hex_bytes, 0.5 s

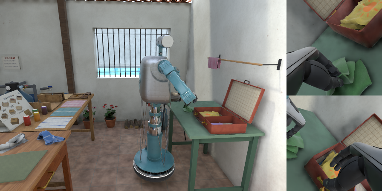R 476 514 1574, 13 99 5, 93 -14 34, 32, tips 15 23 124, 21 70 125, 4 71 125. L 487 611 1775, 1 100 0, -100 1 5, 2, tips 15 -35 126, 21 -50 125, 5 -53 126. Base. Camera 682, 0 27 96, 100 0 0

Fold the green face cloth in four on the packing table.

800800800800800800A9B80080080080080080080080080077E813764800800800FFF800800800800800800800800800800800800
